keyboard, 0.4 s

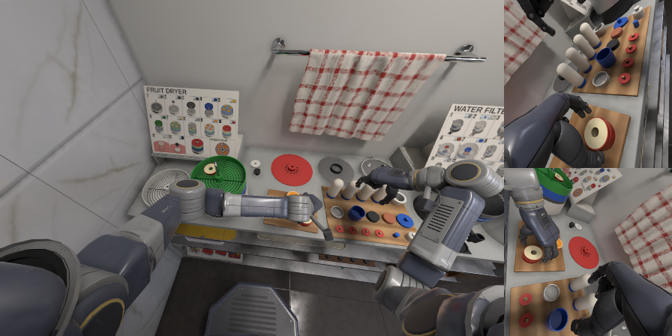R 402 507 312, 4 100 6, -63 -2 78, 46, tips 15 5 125, 15 89 125, 6 43 74, -10 40 66, -22 39 60. L 216 644 295, -3 100 7, -77 2 -63, 69, tips 15 -5 124, 24 -88 126, 7 -88 126, -10 -40 66, -21 -39 59. Base. Head 5 50. Camera 1501, 0 77 64, 100 0 0

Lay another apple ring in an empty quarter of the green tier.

L> a1 f11 s1 x1
